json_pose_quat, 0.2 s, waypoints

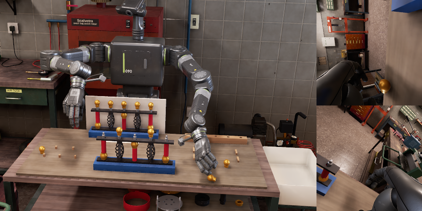R 631 -181 1076, 6 0 -100, 100 -6 6, 56, tips 15 11 125, 24 82 126, 6 82 126, -10 40 66, -22 39 59. L 749 395 937, 27 68 -68, -93 37 0, 22, tips 16 -21 106, 17 -73 107, 6 -43 74, -10 -40 66, -21 -39 60. Base. Camera 2193 250 1755, -93 -6 -35, -7 100 3
{"right": {"position": [0.631, -0.181, 1.076], "rotation": [0.018, 0.728, 0.685, 0.021], "gripper": 0.056, "thumb": [0.015, 0.011, 0.125], "index": [0.024, 0.082, 0.126], "middle": [0.006, 0.082, 0.126], "ring": [-0.010, 0.040, 0.066], "little": [-0.022, 0.039, 0.059]}, "left": {"position": [0.749, 0.395, 0.937], "rotation": [0.331, -0.515, 0.759, 0.224], "gripper": 0.022, "thumb": [0.016, -0.021, 0.106], "index": [0.017, -0.073, 0.107], "middle": [0.006, -0.043, 0.074], "ring": [-0.010, -0.040, 0.066], "little": [-0.021, -0.039, 0.060]}, "base": [0.000, 0.000, 0.000]}

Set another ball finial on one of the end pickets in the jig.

{"right": {"position": [0.631, -0.180, 1.076], "ring": [-0.010, 0.040, 0.065], "little": [-0.021, 0.039, 0.059]}, "left": {"position": [0.749, 0.396, 0.917], "rotation": [0.333, -0.504, 0.766, 0.219], "gripper": 0.023, "thumb": [0.016, -0.020, 0.106], "ring": [-0.010, -0.040, 0.067]}}
